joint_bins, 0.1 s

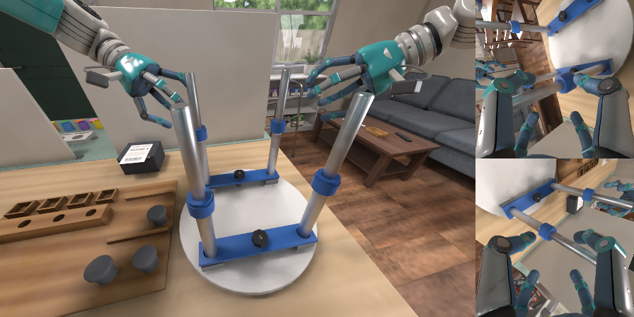R joints 78 81 -96 114 -55 14 167, 483 -230 1076, 41 67 -61, 69 21 69, 70, tips 0 -42 123, 42 0 123, 0 42 123, -42 0 123. L joints 95 35 -119 63 2 58 119, 523 66 1054, -23 -72 -65, -54 65 -53, 71, tips 0 42 123, 42 0 123, 0 -42 123, -42 0 123. Torso joints 562. Base. Head -8 36. Camera 163 -12 1172, 80 -11 -59, -14 -99 0

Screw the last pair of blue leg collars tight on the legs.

149 117 101 124 172 115 106 142 128 128 128 128 128 128 128 128 128 128 128 128 128 128 128 128 128 128 128 144 128 128 128 128 128 128 128 128 128 128 128 128 127 128 128 128 128 128
